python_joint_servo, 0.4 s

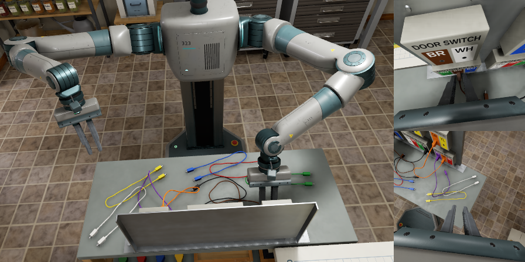R joints 118 73 -101 122 97 -84 29, 527 -384 226, 29 10 -95, 34 -94 0, 22. L joints 104 34 -119 104 66 -59 81, 721 181 64, 48 0 -88, 0 -100 0, 22. Torso joints 687. Base. Camera 1129 -24 1002, -64 -1 -77, 4 100 -5
right.servo_j([2.067, 1.278, -1.760, 2.132, 1.687, -1.462, 0.513])
right.gripper.move(0.022)
left.servo_j([1.823, 0.586, -2.076, 1.816, 1.150, -1.022, 1.407])
left.gripper.move(0.022)
torso.move(0.687)
base.move(0.000, 0.000, 0.000)

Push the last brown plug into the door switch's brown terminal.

left.servo_j([1.844, 0.597, -2.070, 1.845, 1.161, -1.041, 1.412])
